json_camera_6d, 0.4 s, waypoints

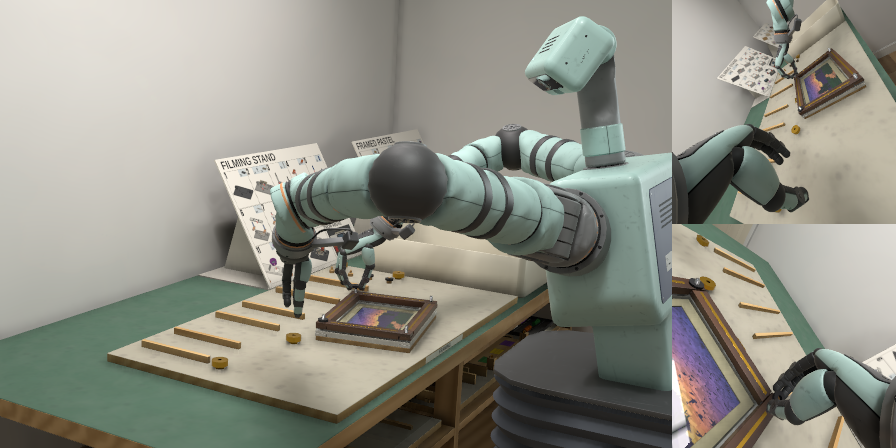R 36 117 1859, -4 98 20, -100 -6 8, 10, tips 12 27 104, 17 49 105, 4 50 106. L -63 125 1483, -4 98 20, 17 20 -96, 42, tips 13 -12 104, 18 -66 105, 3 -67 105. Base. Camera 560, 4 -98 -20
{"right": {"position": [0.036, 0.117, 1.859], "rotation": [-0.091, 0.199, -0.976, -0.995, -0.057, 0.081], "gripper": 0.010, "thumb": [0.012, 0.027, 0.104], "index": [0.017, 0.049, 0.105], "middle": [0.004, 0.050, 0.106]}, "left": {"position": [-0.063, 0.125, 1.483], "rotation": [0.985, 0.002, 0.175, 0.171, 0.204, -0.964], "gripper": 0.042, "thumb": [0.013, -0.012, 0.104], "index": [0.018, -0.066, 0.105], "middle": [0.003, -0.067, 0.105]}, "base": [0.000, 0.000, 0.000]}

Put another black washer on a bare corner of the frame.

{"right": {"position": [0.038, 0.119, 1.859], "rotation": [-0.091, 0.199, -0.976, -0.995, -0.058, 0.081], "gripper": 0.000, "thumb": [0.011, 0.034, 0.102], "index": [0.017, 0.047, 0.104], "middle": [0.004, 0.044, 0.103]}, "left": {"position": [-0.063, 0.125, 1.483], "rotation": [0.984, 0.002, 0.175, 0.171, 0.204, -0.964], "gripper": 0.042, "thumb": [0.013, -0.013, 0.104], "index": [0.018, -0.066, 0.105], "middle": [0.003, -0.067, 0.105]}, "base": [0.000, 0.000, 0.000]}
